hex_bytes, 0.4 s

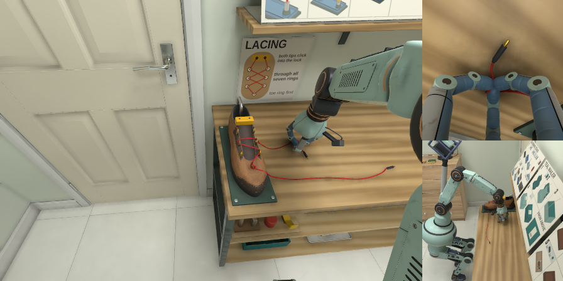R 295 475 441, -1 99 15, -100 0 -9, 0, tips 0 -8 134, 6 5 135, -5 4 133. Base. Head -5 46. Camera 1305, 0 72 70, 100 0 0

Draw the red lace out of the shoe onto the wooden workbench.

800800800800800800EFE8007608248BC86A83475385C82F800800800800800
